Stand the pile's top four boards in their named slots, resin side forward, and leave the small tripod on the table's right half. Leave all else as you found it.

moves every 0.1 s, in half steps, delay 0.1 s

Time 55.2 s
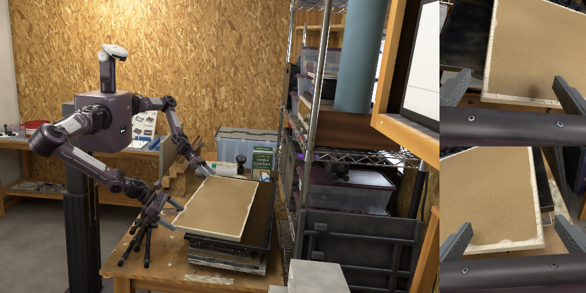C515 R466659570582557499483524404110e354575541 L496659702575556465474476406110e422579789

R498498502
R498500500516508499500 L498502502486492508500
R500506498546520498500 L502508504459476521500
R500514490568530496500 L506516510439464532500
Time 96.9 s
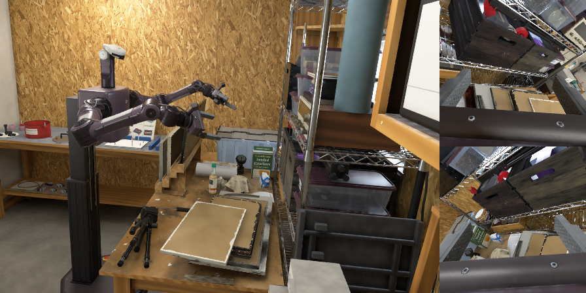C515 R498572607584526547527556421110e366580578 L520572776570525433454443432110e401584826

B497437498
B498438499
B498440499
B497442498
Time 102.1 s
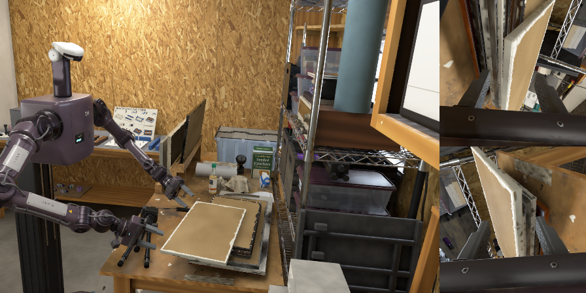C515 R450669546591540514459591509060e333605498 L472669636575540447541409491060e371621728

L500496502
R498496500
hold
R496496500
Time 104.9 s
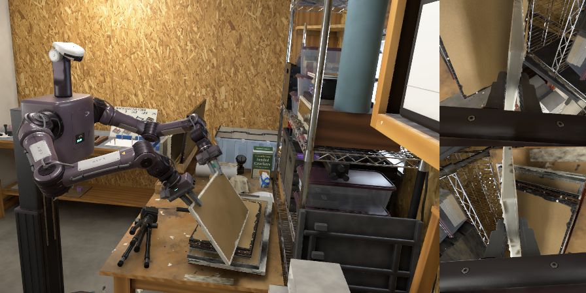C515 R488629542559578521419556519016e380591511 L507629623543578454581444481016e418592692

R522422497503500516500e566416544 L518420495505500516500e531380423
R496410504502500510500e537418525 L494410504502500508500e514404454
R472416513498500502500e512436504 L468418513500498502500
R457430519500498504500e502446500 L453430518500498502500e500458512
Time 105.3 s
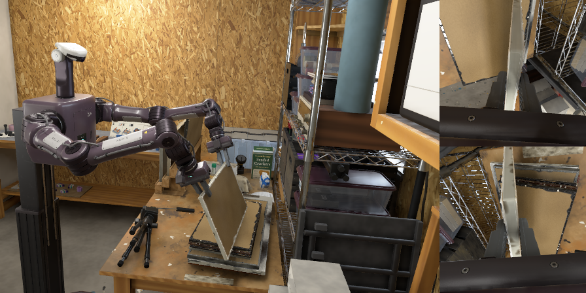C515 R492615541546585525412542521016e388575516 L510615622530585457588458479016e423574683

R457428521500498506500e496432498 L451428520502498504500e493432528
R455426522500498506500e488416496 L449426522502498506500e487420540
R447424524500496508500e480408497 L439426524502498508500e481418539
R441418524500496510500e476402505 L431420526504498508500e473410535
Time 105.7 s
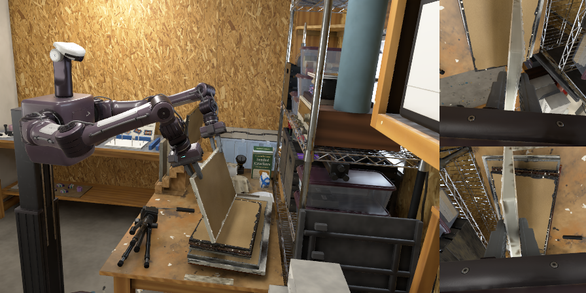C515 R482601545539588526408534520016e384558514 L499601627524588459592466480016e420557692

R435414526500496510500e474402513 L427416527504498510500e465410529
R433412526500498510500e473406521 L425414527504498510500e459410519
R433414526500498510500e471412527 L423418529504498510500e455416516
R431420528500496510500e467418529 L421424529504498508500e451424518
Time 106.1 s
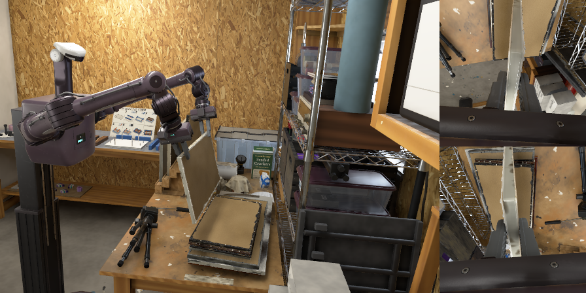C515 R468583550528591529405523519016e377537517 L484583632515591461595476481016e411538699

R429428530500498510500e461426527 L419430531504498508500e447430520
R423434531500498510500e457436523 L415436533504498508500e443438522
R417440531500498510500e455444520 L409442535504498508500e439444524
R415442533500498510500e451448520 L407444535504498508500e435450520
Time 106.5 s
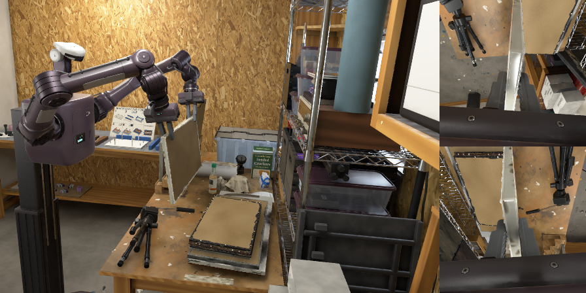C515 R452569557519593532402514517016e366523520 L466569639507593463598486483016e397524706

R413444533500498510500e451450524 L407444535504498508500e431450516
R415446533500498510500e449452528 L407446535504498508500e426450509
R431456526500498508500e459462529 L425458529502498508500e438460504
R466476513e481480519 L461478515502500502500e470480497
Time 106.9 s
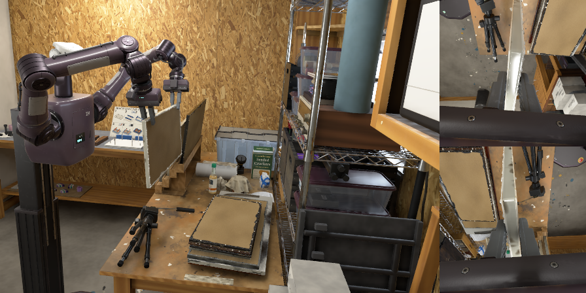C515 R434558564510594534401505515016e354513524 L446558646500594465599495485016e382514709

Re498494510 Le496496494
R506498496 L506500498
hold
hold
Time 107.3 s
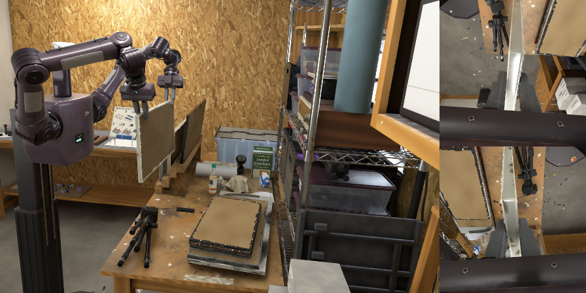C515 R432557565509594533401504515016e353513525 L445557647499594465599495485016e381513710

hold
hold
R488494502
R490494502
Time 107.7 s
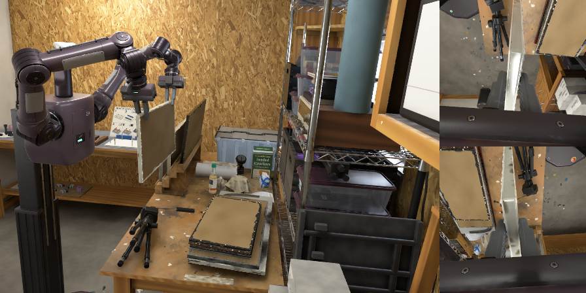C515 R431556565509594533401505515016e353513524 L444557647499594465599495485016e381513710

R492494502
R492494502
R490494502
hold
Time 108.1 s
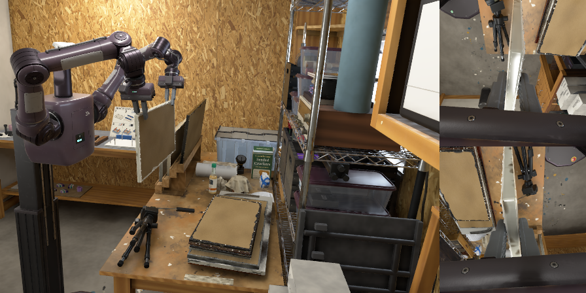C515 R431557565510594533401504516016e352513524 L444557647499594465599495484016e381513710

hold
hold
B500502500
B498509501
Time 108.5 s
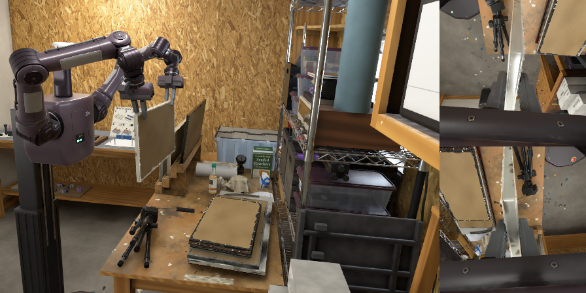C515 R430556565510594533401505516016e352513524 L444557647499594465599495484016e381513710

B496519503
B494531504
B492541505
B491548507
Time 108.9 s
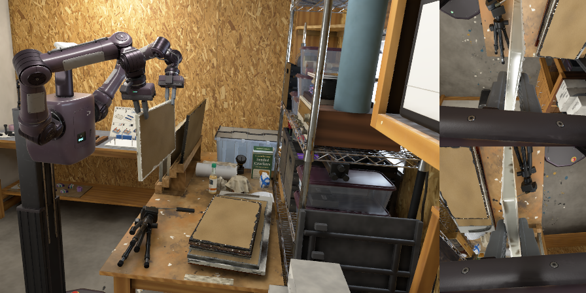C515 R431557574509594533401504515016e353513537 L444557657499594465599495485016e379514724

B490552508
B489554507
B489553507
B490549507
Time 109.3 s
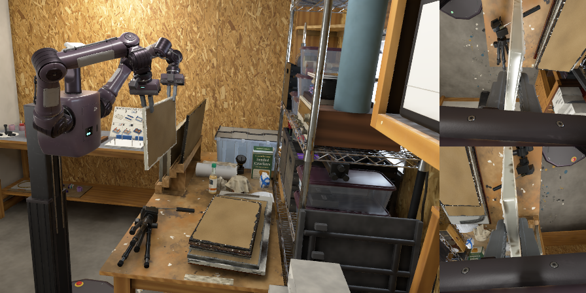C515 R430556604509594533401505513016e353513562 L441557687500594465599495487016e376513749

B491544506
B493536505
B495527504
B497517502
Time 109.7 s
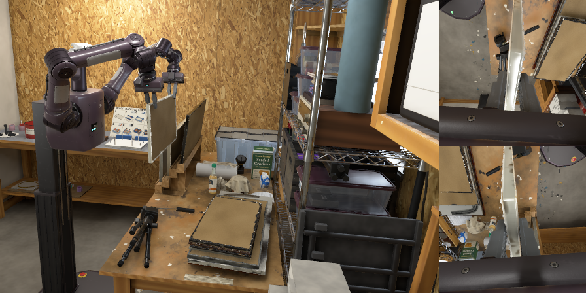C515 R430556625508594533401505511016e354513580 L439557708500594465599495489016e373513767

hold
B500504500
B500509501
B500516501
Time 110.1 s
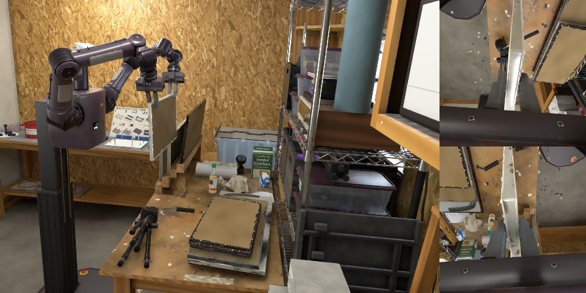C515 R430557627508594534401504511016e354513583 L439557709500594465599495489016e373513770

B500523502
R493492524 B499530503
B499535503
B499540503
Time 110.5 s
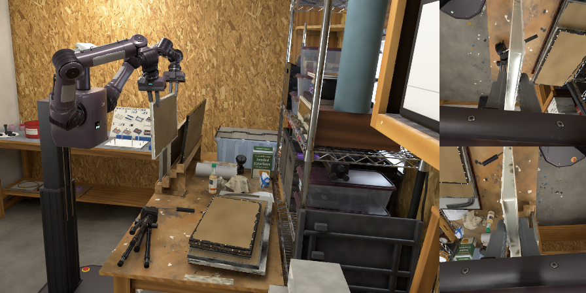C515 R431556640508594533401505510016e356513596 L440557723501594465599495490016e373513784

B499544503
B499548503
B500551504
B500555504
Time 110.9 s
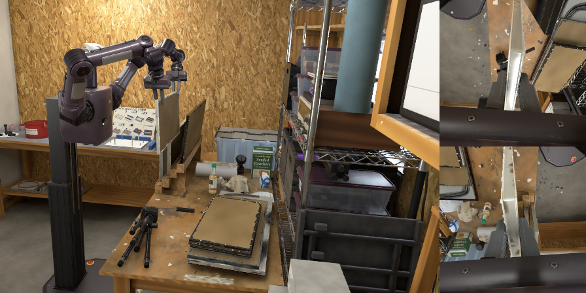C515 R433557660507594534401505509016e358513617 L441557743501594465599495491016e374513805

B499558505
B498560505
B499561505
B499561504
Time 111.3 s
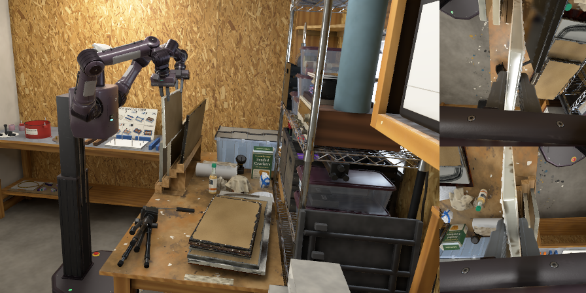C515 R436556689507594533400505508016e361513645 L442557772502594465600495492016e374513833

B499561504
B499560504
B499558505
B499556505
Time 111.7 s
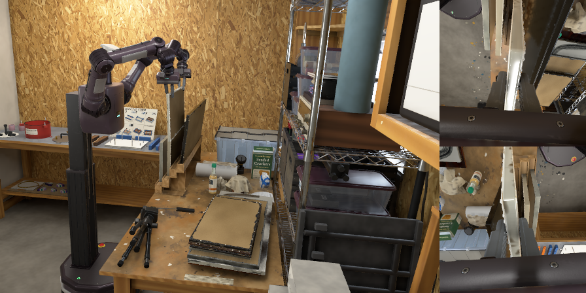C515 R437556718507594534400505507016e364513672 L443557801502594465600495494016e374513860

B499553504
B499550503
B499546503
B500541503
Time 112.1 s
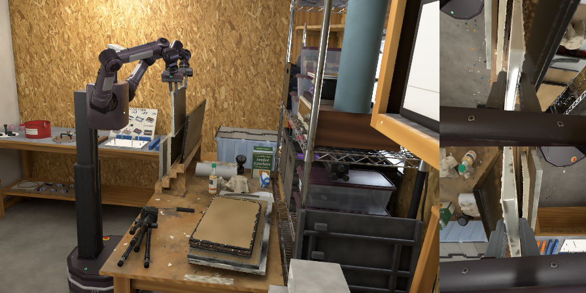C515 R439556743506594533400505505016e365513695 L443557827502594465600495495016e374513884

B500536503
B500531503
B499525502
B499519501
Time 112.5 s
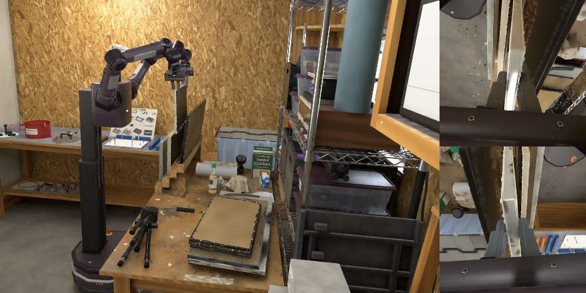C515 R440556760506594534400505504016e366513710 L443557843503594465600495496016e373513898

B500512501
B500506501
hold
hold
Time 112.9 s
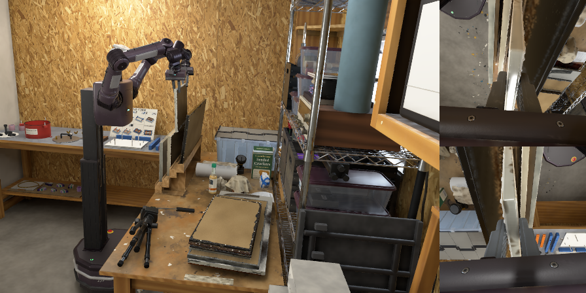C515 R439556765506594534400505504016e367513713 L443557848503594465600495496016e373513902

hold
hold
hold
R496498510500500500500 L496500510500500500500
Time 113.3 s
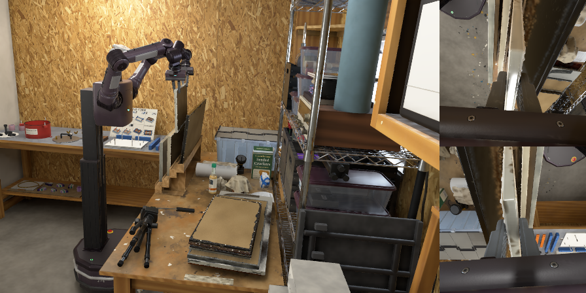C515 R440557764506594534400505504016e367513713 L443557847503594465600495496016e373513902

R499518534500502500500e512506498 L505520534500502500500e498502506
R502542560500504500500e524516493 L514542561500504500500e495510518
R503552574500504500500e538524495 L517552575500504500500e501516520
R505554576500504500500e544524502 L519554575500504500500
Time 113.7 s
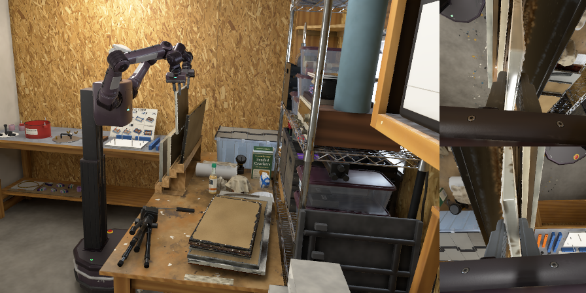C515 R440564773507594533400505507016e371517711 L446564856502594465600495494016e372516906

R504560566e542524503 L516560565500504500500
R498570550502502500500e542528499 L508570548
R495580530e540538491 L501578528500502500500
R494584512e536540489 L498582512
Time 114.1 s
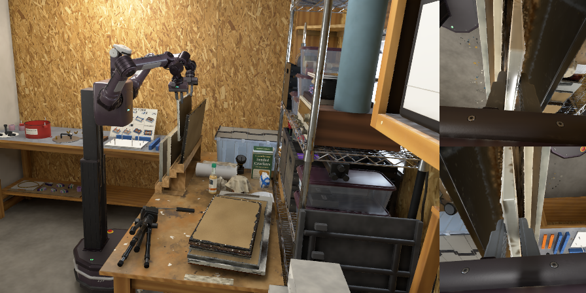C515 R442580787508594533401505510016e380524710 L450580870502594465599495491016e373523914

R494586500e530538489 L496586500e523550529
R494584498e526534491 L496584496e527552527
R494570498e522528495 L496570496e523546519
R494550500e518520499 L494548498e520536513
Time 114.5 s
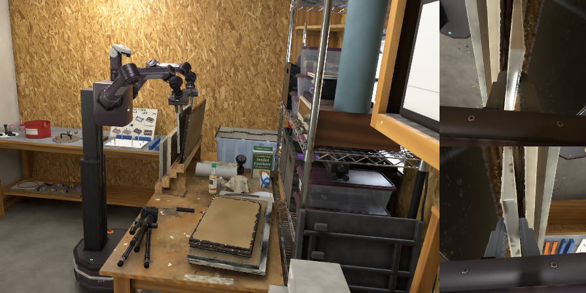C515 R442600788508594533401505510016e385531707 L450600870501594465599495490016e376535921

R494522500e512510502 L494522498
L494500498500500500500
R494492498
L494490496
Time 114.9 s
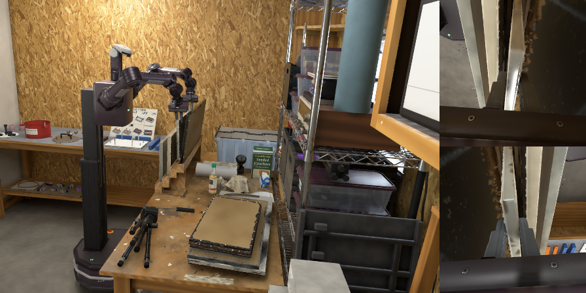C515 R442605788508594533401504510016e386533706 L450606871501594465599495490016e377537923

R496496498 L496492496
R496504496 L496500494
R496516494502498498500 L496510494
R496524496 L496520494500500500500
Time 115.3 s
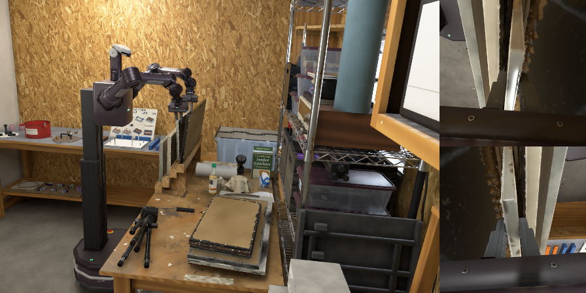C515 R442607787508594534401505510016e386534706 L450607870501594466599495490016e377538923

R496528496 L496526496500500500500
R496528498 L496528496e514524504
R494528500 L496526498e516526503
R494524500 L496522498e514518500
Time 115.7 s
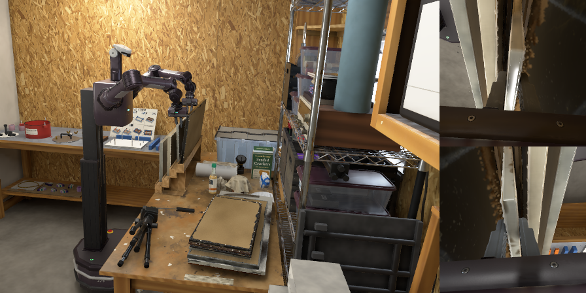C515 R442615787508594534401505510016e388537705 L450615870501594466599495490016e379543924

R496518498 L496516498e512512498
R496508498 L494506496
hold
hold
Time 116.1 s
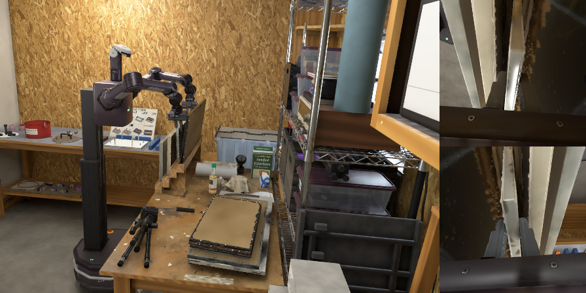C515 R442618787509593534401505510016e388539705 L450618870502594466599495490016e380545925

hold
R498502500500500500512 L498502496500500500512
R496500500 L496500496
L496498496
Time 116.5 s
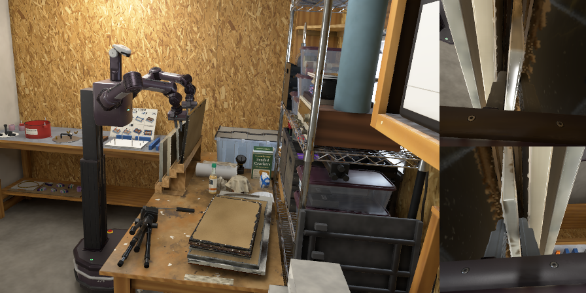C515 R442618787509593534401505510016e388539705 L450618870502594466599495490016e380545925

hold
R498498500
R496496496 L496496500
R494488496 L496486502
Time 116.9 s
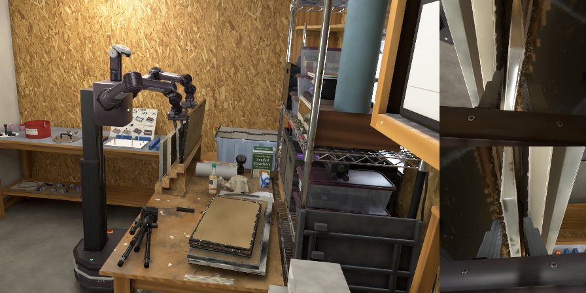C515 R442618787509593535401505510028e388539705 L450618869502594466599495490028e380545925

R494476498500500500540 L494474500500500500540
R490448500500500500540e490476506 L488448500500500500540
R482426501500500500528e480468505 L480426501500500500528
R456430502e472474495 L458430505
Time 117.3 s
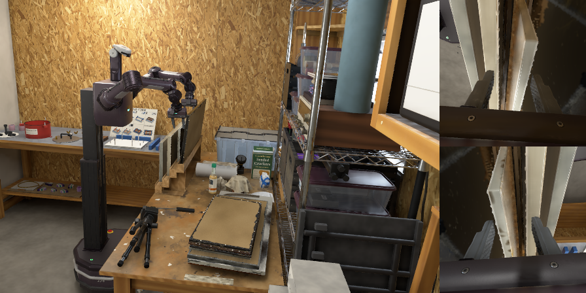C515 R441610787509593535401505510064e385534705 L449609870502594466599494490064e377541925

R432444506 L432444506
R422452507 L420452507
R426460507 L426460507500500502500e455500518
R456476504 L454476504e472490505
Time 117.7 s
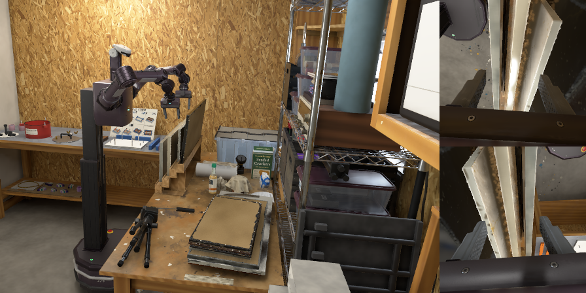C515 R426598789509593534401506510070e377532700 L435597872502594466599494490070e366543930

R488494500
hold
hold
hold
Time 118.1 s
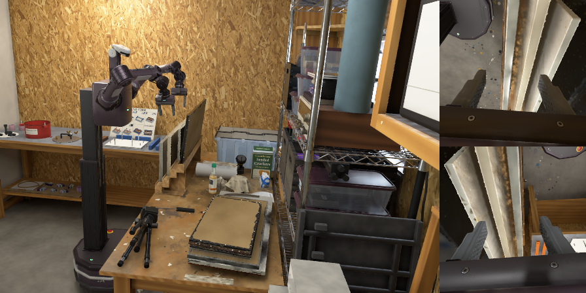C515 R423596789508594534401505510070e377532700 L432596872501594466599495490070e365542930

hold
L490496498
R498498496 L490496496
R504500496 L492496496
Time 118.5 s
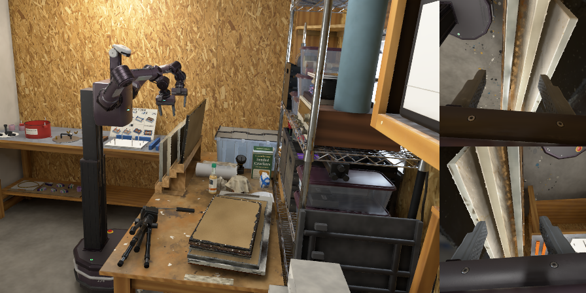C515 R423596789509594534401505510070e377532700 L431595872501594466599495490070e365542931

hold
hold
hold
L496498498
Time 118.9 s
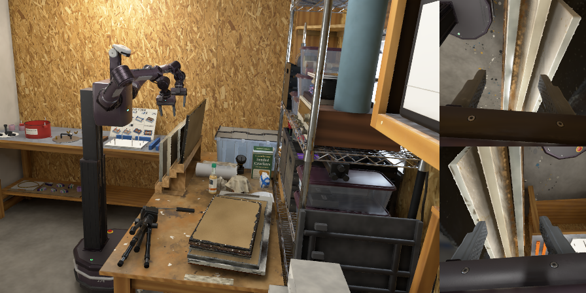C515 R424596789508594534401505510070e377532700 L430595872501594466599495490070e365542931

hold
hold
hold
hold
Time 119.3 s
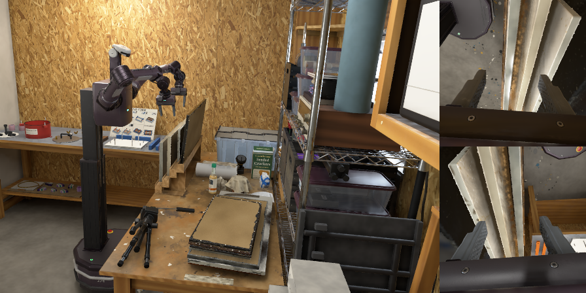C515 R424596789508594534401505510070e377532700 L430595871501594466599495490070e365542931

hold
hold
hold
hold
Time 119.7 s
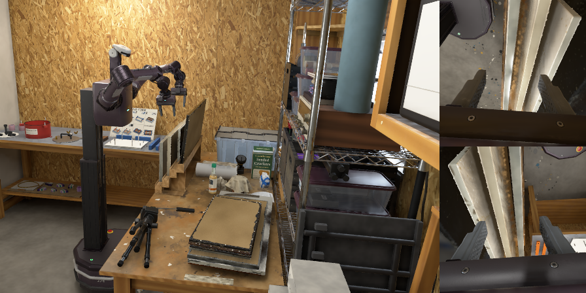C515 R424596789508594534401505510070e377532700 L430595872501594466599495490070e365542931

hold
hold
hold
hold
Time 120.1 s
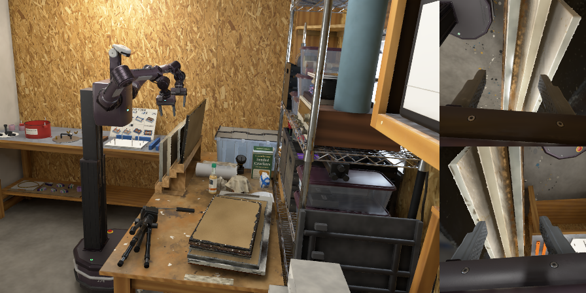C515 R424596789508594534401505510070e377532700 L430595872501594466599495490070e365542931

done
